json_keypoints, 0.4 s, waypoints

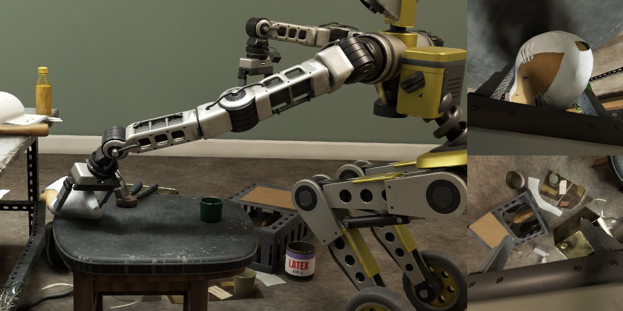R 464 33 603, 0 0 -100, 0 100 0, 110. L 502 668 398, 54 8 -84, 15 97 19, 98. Camera -723 1635 932, 60 -76 -25, -78 -63 5
{"right": {"points": [464.4, 33.3, 723.0, 464.4, -31.6, 603.0, 464.4, 98.4, 603.1]}, "left": {"points": [436.6, 658.6, 497.7, 511.0, 724.9, 408.7, 492.9, 610.5, 386.4]}}

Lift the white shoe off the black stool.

{"right": {"points": [464.4, 33.3, 723.0, 464.4, -31.6, 602.9, 464.4, 98.4, 603.0]}, "left": {"points": [440.6, 657.3, 492.5, 514.9, 724.2, 403.6, 496.9, 609.8, 380.9]}}
